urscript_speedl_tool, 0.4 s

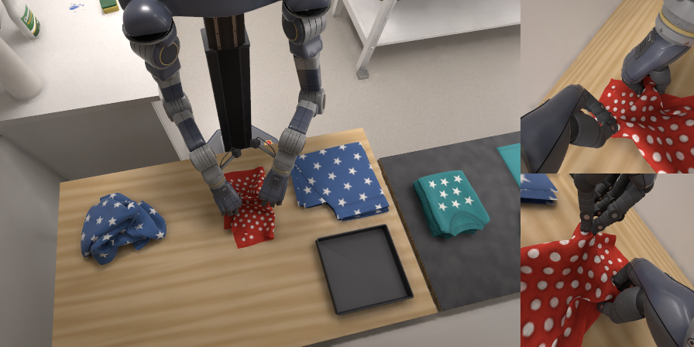R -79 1032 326, 1 100 -2, 60 -2 -80, 0, tips 15 36 125, 22 51 126, 4 49 126, -13 47 121, -27 49 109. L 28 971 337, -10 100 0, 36 3 93, 0, tips 19 -41 124, 21 -51 126, 8 -50 125, -13 -47 122, -28 -49 109. Base. Camera 1852, 1 92 40, 100 -1 0

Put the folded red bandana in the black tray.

speedl(in_tool([0.000, 0.001, -0.005, 0.00, 0.02, -0.02]), a=5) # right
rq_move(255) # right
set_thumb([0.004, 0.013, -0.010]) # right
set_index([-0.001, -0.007, -0.005]) # right
set_middle([0.000, -0.004, -0.003]) # right
set_ring([0.000, 0.000, 0.000]) # right
set_little([0.000, 0.000, 0.000]) # right
speedl(in_tool([0.000, 0.000, 0.000, 0.00, 0.00, 0.00]), a=5) # left
rq_move(255) # left
set_thumb([0.000, 0.000, 0.000]) # left
set_index([0.000, 0.000, 0.000]) # left
set_middle([0.000, 0.000, 0.000]) # left
set_ring([0.000, 0.000, 0.000]) # left
set_little([0.000, 0.000, 0.000]) # left
set_base([0.000, 0.000, 0.000])
